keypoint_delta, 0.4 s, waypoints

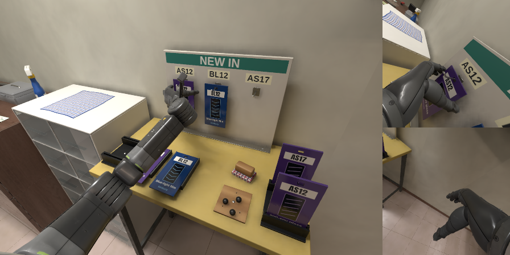R 576 244 -41, 0 100 0, 43 0 90, 96, tips 15 -12 123, 21 106 124, 4 106 125, -13 107 122, -28 104 102. L -45 296 722, 44 17 88, 89 1 -45, 96, tips 16 12 123, 21 -105 124, 4 -106 125, -13 -107 122, -28 -104 102. Base. Head 26 29. Camera 501, -2 55 83, 100 4 0

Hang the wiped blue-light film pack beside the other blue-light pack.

R499500500 L470505386494547488494547488t500500500i500500500m500500500r500501500l500500500 B500500500
